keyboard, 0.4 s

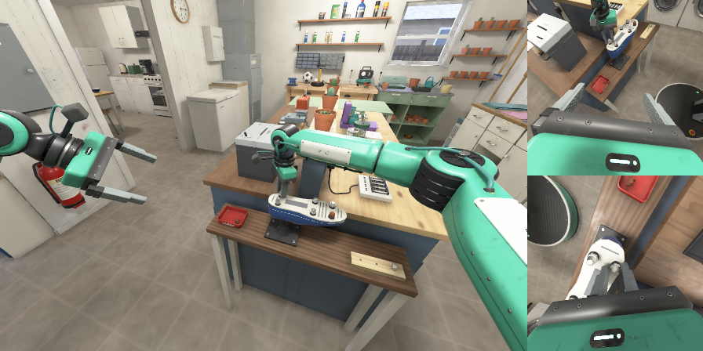R 67 427 532, 0 100 0, -28 0 96, 25. L -274 244 359, 68 65 34, 16 32 -93, 110. Base. Camera 617, 0 56 83, 100 0 0

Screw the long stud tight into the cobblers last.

R> q45
